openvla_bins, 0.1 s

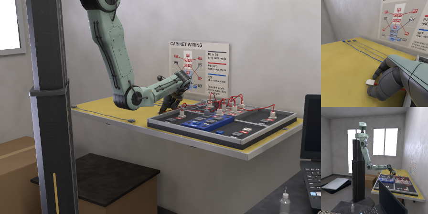R 14 17 2029, -47 80 37, 32 -23 92, 15, tips 21 32 149, 20 81 150, 8 52 89, -14 49 79. Base. Camera 531, -2 -97 -24

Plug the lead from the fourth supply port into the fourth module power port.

128 128 128 128 128 128 33 128 128 128 128 128 128 128 128 128 128 128 128 128 128 128
